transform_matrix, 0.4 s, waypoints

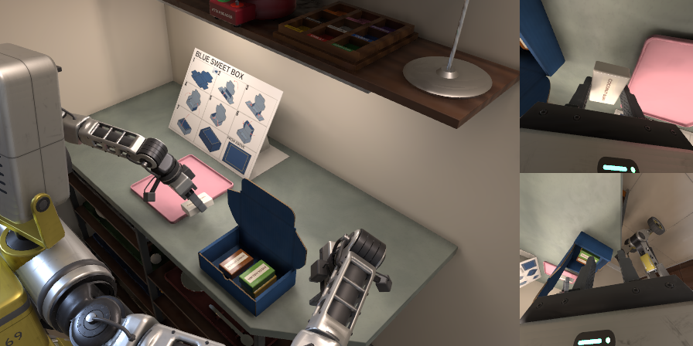R 439 -332 160, -2 42 -91, -70 -65 -29, 40. L 479 128 73, 39 -26 -89, 16 96 -21, 50. Base. Camera -79 -704 983, 54 56 -63, 72 -69 0
right matrix: 0.718 -0.696 -0.018 0.439 -0.625 -0.655 0.424 -0.332 -0.307 -0.294 -0.905 0.160; gripper: 0.040
left matrix: -0.908 0.161 0.386 0.479 0.063 0.965 -0.256 0.128 -0.413 -0.208 -0.886 0.073; gripper: 0.050
base: 0.000 0.000 0.000

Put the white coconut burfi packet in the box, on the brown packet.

right matrix: 0.718 -0.696 -0.017 0.439 -0.625 -0.655 0.424 -0.333 -0.307 -0.294 -0.905 0.160
left matrix: -0.901 0.068 0.429 0.427 0.022 0.994 -0.111 -0.030 -0.434 -0.090 -0.897 0.098; gripper: 0.046
